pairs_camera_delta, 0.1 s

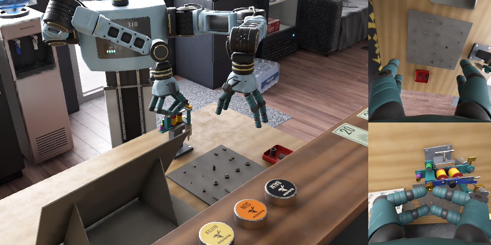R -45 -18 1384, 15 93 33, 82 -30 49, 7, tips 19 -12 108, 19 12 108, -19 8 108, -19 -8 107. L 164 -23 1210, 3 87 49, -79 -28 55, 112, tips 18 66 131, 19 -66 131, -19 -66 131, -19 66 131. Base. Camera 1639, -3 -87 -49

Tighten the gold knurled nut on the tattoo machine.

R: position x=+7 y=-5 z=+8 rotation rx=-0.9 ry=-29.2 rz=-16.4 grip=+5 thumb thumb_x=+0 thumb_y=-3 thumb_z=+0 index index_x=+0 index_y=+2 index_z=+1 middle middle_x=+0 middle_y=+6 middle_z=+1 ring ring_x=+0 ring_y=-6 ring_z=+1 | L: position x=+0 y=+0 z=+0 rotation rx=-0.1 ry=+0.0 rz=+0.1 thumb thumb_x=+0 thumb_y=+0 thumb_z=+0 index index_x=+0 index_y=+0 index_z=+0 middle middle_x=+0 middle_y=+0 middle_z=+0 ring ring_x=+0 ring_y=-1 ring_z=+0 | base forward=+0 left=+0 turn_left=+0.0
